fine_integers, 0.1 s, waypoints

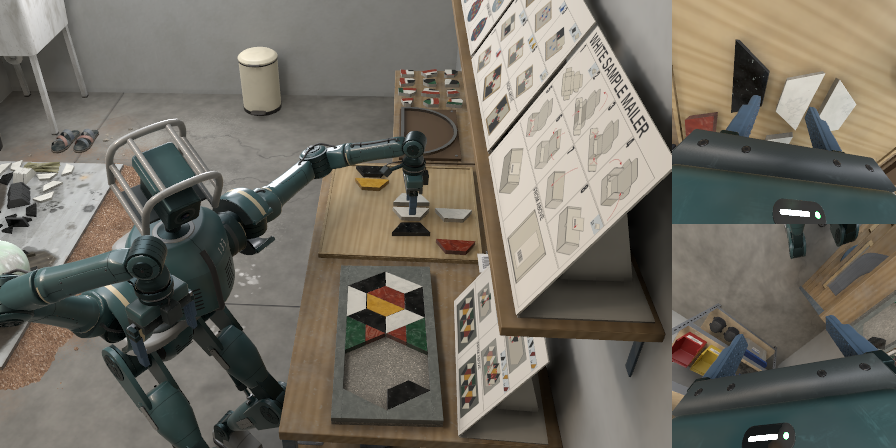R 320 -266 1161, 0 0 -100, 0 100 0, 110. L 288 669 912, 0 0 -100, -62 78 0, 63. Base. Camera 1140 -766 2130, -49 62 -61, 79 61 -3
32010,-26605,116072,-4,31414,20,11000,28837,66896,91238,10297,-29617,38,6349,0,0,0

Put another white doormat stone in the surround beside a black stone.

32016,-26601,116073,-4,31416,11,11000,26069,71516,90610,10200,-29650,-82,6349,36,-37,6
